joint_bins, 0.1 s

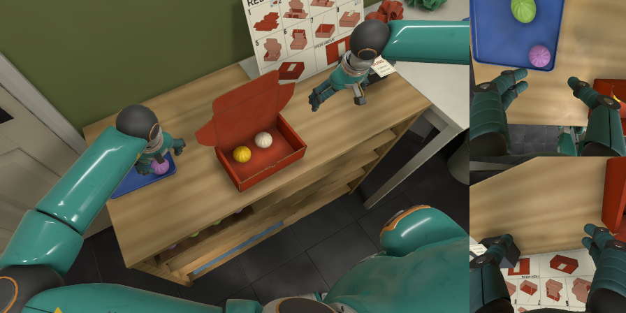R joints 102 31 -82 76 82 -80 -30, 562 -15 929, 22 -5 -97, -14 99 -9, 112, tips 0 -65 146, 12 64 147, -12 64 146. L joints 41 93 -37 106 -99 70 -38, 451 468 905, 23 8 -97, 39 -92 2, 63, tips 0 41 146, 12 -39 146, -12 -40 147. Torso joints 469. Base. Camera 88 290 1531, 48 -1 -88, -12 -99 -5

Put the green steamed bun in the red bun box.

128 128 128 128 128 128 128 227 128 128 128 128 128 128 128 128 128 138 117 126 102 129 135 109 129 128 128 128 128 128 128 128 128 128 128 128 128 128
